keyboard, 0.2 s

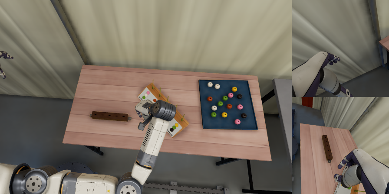R -31 905 296, -3 99 -14, -69 9 72, 7, tips 15 31 124, 16 63 126, 6 44 74, -10 40 66, -21 39 60. L -734 845 557, 0 100 0, 1 0 -100, 96, tips 15 12 123, 21 -106 124, 4 -106 125, -13 -107 122, -28 -104 102. Base. Camera 1151, -2 91 41, 100 2 0

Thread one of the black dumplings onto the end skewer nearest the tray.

R> d1 x1 B -2 -20 0.4
